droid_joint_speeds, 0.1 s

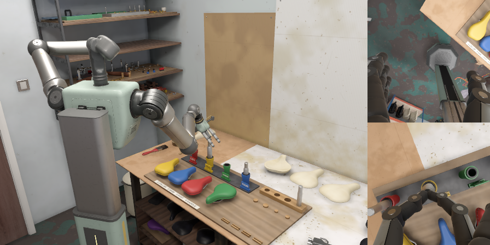R joints 29 17 -22 82 31 -95 121, 659 -337 214, 25 -32 -92, -74 -67 3, 0, tips 0 -10 145, 23 101 131, 0 3 146, -23 100 131. L joints 149 44 -128 116 -79 38 -118, 451 264 537, 0 0 -100, 0 -100 0, 126, tips 0 76 145, 23 -74 147, 0 -74 147, -23 -74 147. Torso joints 871. Base. Camera -1139 -769 1059, 88 29 -36, 29 -95 -5

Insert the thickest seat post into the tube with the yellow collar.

[-0.06, -0.08, 0.06, -0.15, 0.00, 0.21, -0.03, 1.00, 0.000, 0.000, 0.000, 0.000, -0.012, 0.008, 0.000, 0.000, 0.000, 0.000, 0.000, 0.000, 0.00, 0.00, 0.00, 0.00, 0.00, 0.00, 0.00, 0.00, 0.000, 0.000, 0.000, 0.000, 0.000, 0.000, 0.000, 0.000, 0.000, 0.000, 0.000, 0.000, 0.000, 0.000, 0.000, 0.00]
